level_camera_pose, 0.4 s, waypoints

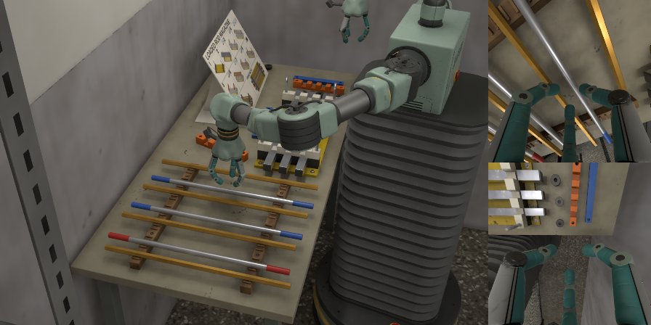R 385 888 2009, -1 100 0, 72 0 69, 46, tips 0 -31 147, 27 16 146, -27 16 147. L -46 1045 1371, 1 100 0, 29 0 96, 36, tips 0 26 147, 22 -13 147, -23 -13 146. Base. Camera 1119, 0 58 81, 100 0 0
R596722752499600500572500569046t500500500i500500500m500500500 L489761593501600500529500596036t500500500i500500500m500500500 B500500500

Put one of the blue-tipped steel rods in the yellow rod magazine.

R597721753500600500573500568046 L488774593499600500528500596036
